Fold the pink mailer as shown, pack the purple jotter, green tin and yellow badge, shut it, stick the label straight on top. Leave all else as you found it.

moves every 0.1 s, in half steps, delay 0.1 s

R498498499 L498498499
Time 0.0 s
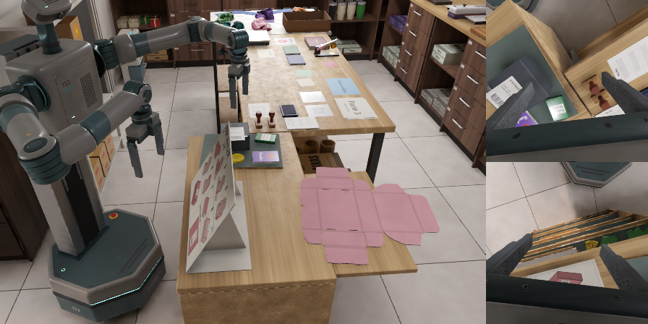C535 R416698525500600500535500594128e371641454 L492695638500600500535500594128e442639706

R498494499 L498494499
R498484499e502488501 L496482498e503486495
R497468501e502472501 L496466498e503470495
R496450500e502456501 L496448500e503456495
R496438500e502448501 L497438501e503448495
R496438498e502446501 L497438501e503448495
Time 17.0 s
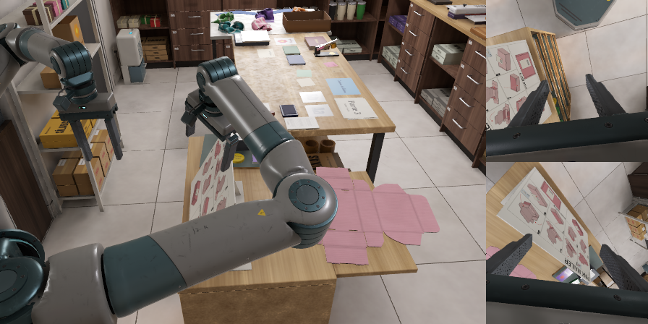C535 R474643465482592535432463563128e522608370 L406647463506600500400506501070e337589516

B501473517
B500478514
B500482511
B500487508
B500491505
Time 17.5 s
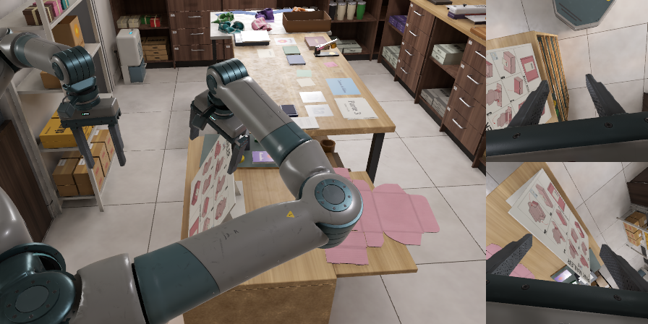C535 R477643462480592534428463559128e531608370 L410647456506600501400506495070e338589505

B500496503
B500498502
B501496502
B501492504
B502488506
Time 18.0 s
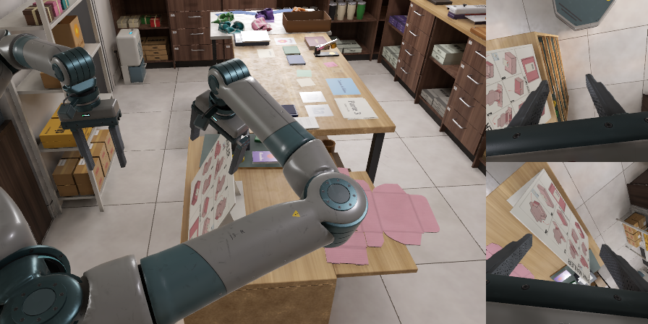C535 R477643462480592534427463558128e533608370 L410647455506600500400506494070e338589502

B502485508
B503481509
B503478511
B504474514
B505471516
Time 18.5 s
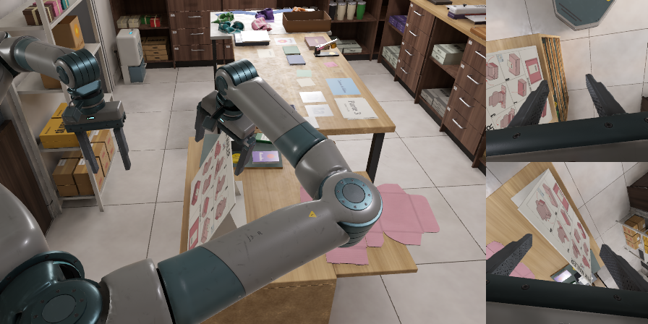C535 R482643460479592533426463556128e539608370 L415647451506600501401506491070e341589497

B506467517
B506464518
B506460520
B507457522
B508455524
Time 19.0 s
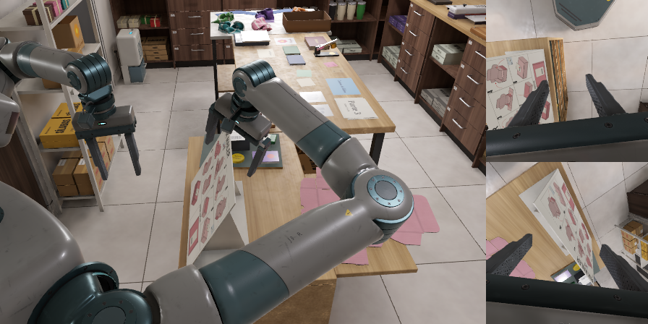C535 R489643458477592532422463551128e553608371 L423647444506600501401506485070e346589485

B508452525
B509449527
B509446528
B510443530
B510440531
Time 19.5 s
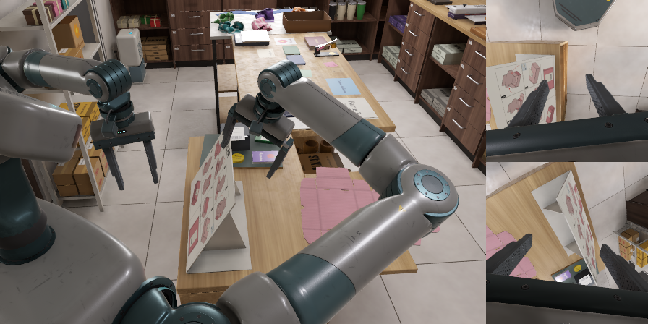C535 R501643455474592530418463543128e572608375 L436647436506600502403506476070e356589469

B511438532
B511436533
B512434534
B512432536
B513431536
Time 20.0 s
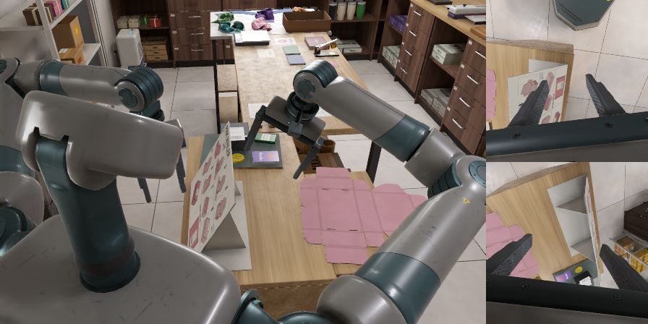C535 R516643452471592527413463533128e597608381 L454647426506600502407506465070e371589449

B513429537
B514427538
B514425539
B514424539
B514423540
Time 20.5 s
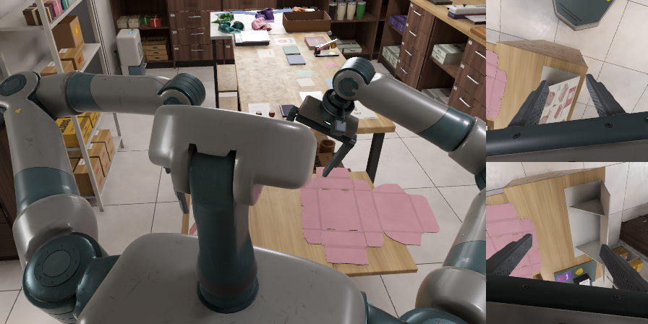C535 R534643452468592522410463521128e623608393 L476647417505600503412506452070e390589430

B514423541
B514422541
B514421541
B515421541
B515421541
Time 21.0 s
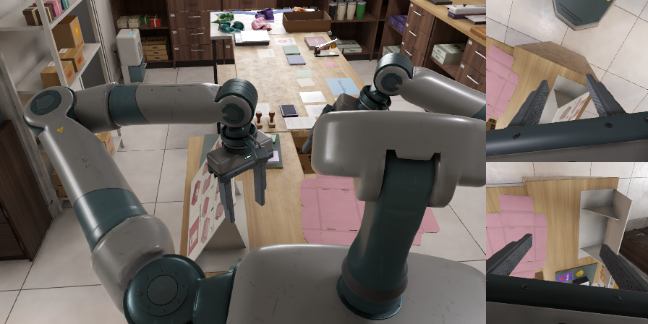C535 R553643454465592517407463508128e650608409 L501647412505600504420506440070e414589411

B515421541
B515420542
B515421542
B514421541
B514422540
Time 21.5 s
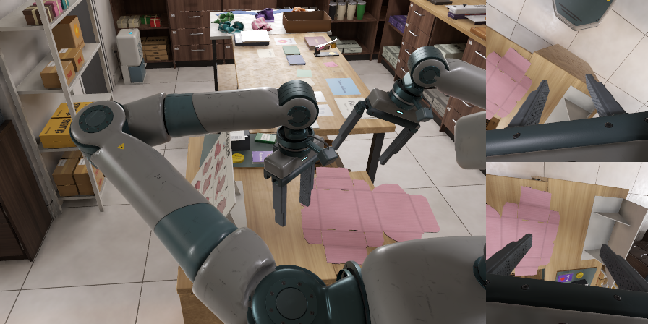C535 R572643460462592512407463494128e675608429 L527647410504600504430506429070e441589397

B514423540
B514424540
B514425539
B514426539
B513428538
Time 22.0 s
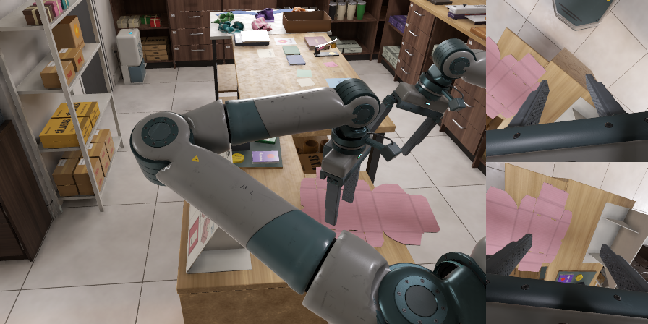C535 R590643468461592506409463481128e696608452 L552647412503600505441506420070e469589386

B512429537
B512431536
B512432535
B512435534
B512437533
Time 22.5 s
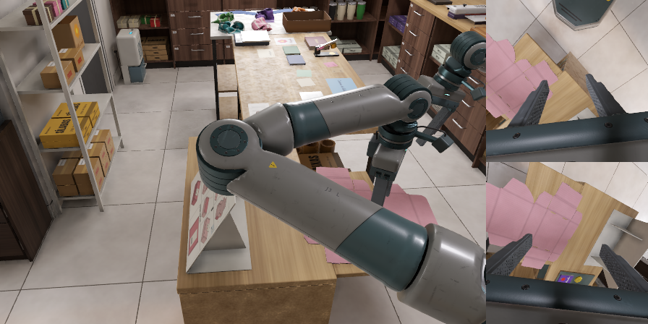C535 R605643477460592501413463469128e711608475 L575647416503600505452506412070e496589380

B511439532
B510441530
B509444529
B509447527
B509450526
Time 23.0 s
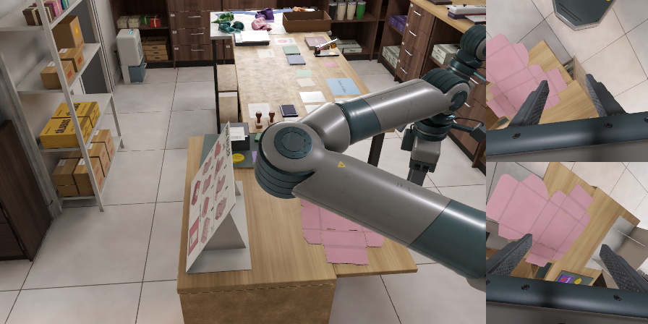C535 R616643487461592497417463459128e723608497 L594647423502600506462506408070e519589378

B508453525
B507456524
B507459521
B507462519
B506465518
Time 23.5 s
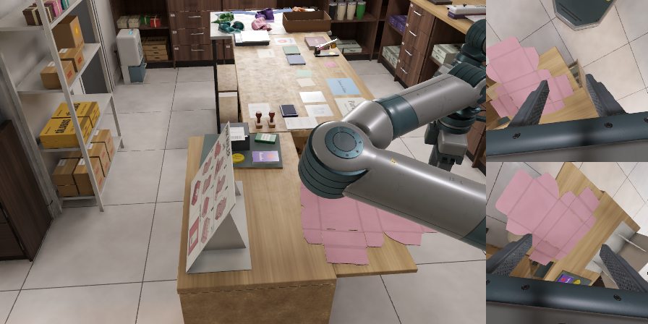C535 R624643495461592493420463452128e729608514 L607647430502600506471506405070e537589378

B505468517
B504472515
B504476513
B503479511
B503482509
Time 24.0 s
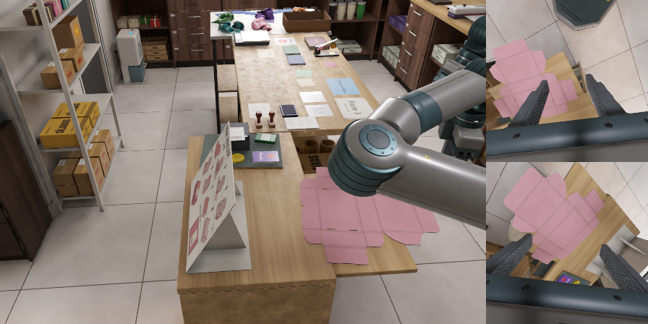C535 R629643501461592491423463448128e733608526 L616647434501600506476506403070e549589379

B502486507
B502490505
B501494503
hold
hold
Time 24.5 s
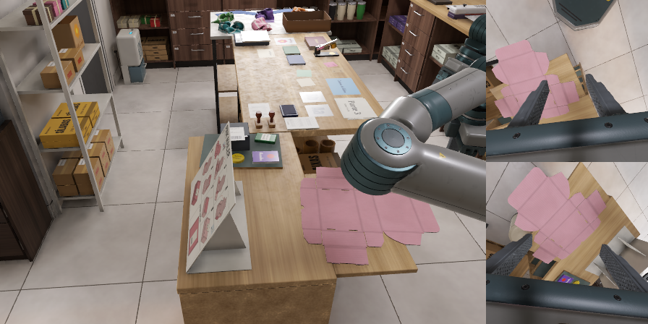C535 R631643503462592490425463446128e734608531 L620647437501600506478506403070e554589380

hold
hold
hold
hold
B500499501
